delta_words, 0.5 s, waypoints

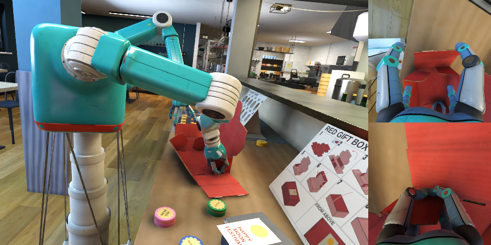R 181 405 821, 35 93 10, -83 26 50, 1, tips 0 -7 121, 7 0 121, 0 7 122, -7 0 122. L 18 274 1096, 16 97 15, 46 -21 86, 124, tips 0 69 123, 69 0 124, 0 -69 123, -68 0 123. Base. Camera 1180, 3 26 97, 100 -10 0

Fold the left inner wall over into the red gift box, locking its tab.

R left 2 down 18 near 2 tipleft 1 close 1t500514491i478500486m500478485r523500485 L left 59 down 33 away 77 tipnear 16 cw 2 tipright 1 open 1t500500500i500500500m500500500r500500500 B500500500
